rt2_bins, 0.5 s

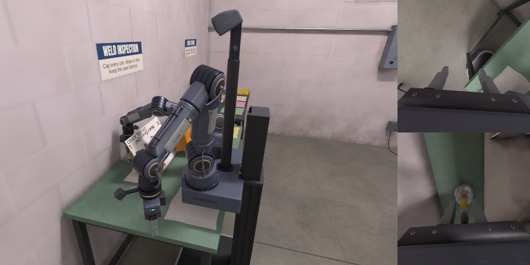R 627 -169 76, 0 0 -100, -100 1 0, 33. L 140 499 238, 0 0 -100, 52 -85 0, 66. Base. Camera -132 993 804, 22 -89 -40, -97 -25 2

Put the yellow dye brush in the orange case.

0 127 128 121 128 128 128 185 128 128 128 128 128 128 102 128 128 128
